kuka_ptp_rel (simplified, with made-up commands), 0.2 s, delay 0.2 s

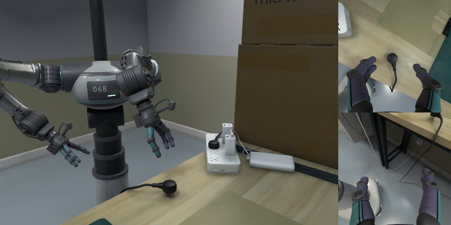R joints 119 46 23 130 -68 12 51, 288 -82 802, 28 75 -60, 96 -26 13, 83, tips 0 -50 96, 8 49 97, -8 49 97. L joints 113 -22 -20 36 4 -62 162, 515 121 901, 35 32 -88, 82 -56 11, 60, tips 0 37 96, 8 -35 97, -8 -35 97. Torso joints 224. Camera 1069 -4 1152, -93 23 -28, 25 97 -1

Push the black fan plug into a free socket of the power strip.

R: PTP_REL {A1 0.33, A2 0.06, A3 -0.07, A4 0.06, A5 -0.46, A6 -0.17, A7 0.61}
L: PTP_REL {A1 0.01, A2 0.09, A3 0.03, A4 -0.26, A5 -0.05, A6 -0.23, A7 -0.04}
L: GRIP(60.6)
SET_torso({t1 -16.7})
